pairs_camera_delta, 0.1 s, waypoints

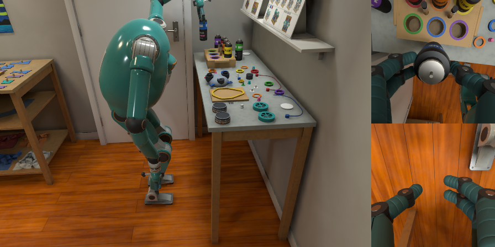R -163 388 1558, 3 86 50, -3 -50 86, 30, tips 0 -24 145, 12 23 147, -12 23 147. L 118 -698 1796, 23 83 51, 10 50 -86, 43, tips 0 30 145, 12 -30 146, -12 -30 146. Base. Camera 1435, -4 -86 -51

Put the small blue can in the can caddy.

R: position x=+1 y=+1 z=+0 rotation rx=+0.1 ry=-0.2 rz=+0.2 grip=-1 thumb thumb_x=+0 thumb_y=+0 thumb_z=+0 index index_x=+0 index_y=+0 index_z=+0 middle middle_x=+0 middle_y=+0 middle_z=+0 | L: position x=+41 y=+45 z=+27 rotation rx=-0.1 ry=-1.3 rz=-0.9 grip=-15 thumb thumb_x=+0 thumb_y=-31 thumb_z=-12 index index_x=+0 index_y=+24 index_z=-7 middle middle_x=+0 middle_y=+25 middle_z=-8 | base forward=+0 left=+0 turn_left=+0.0
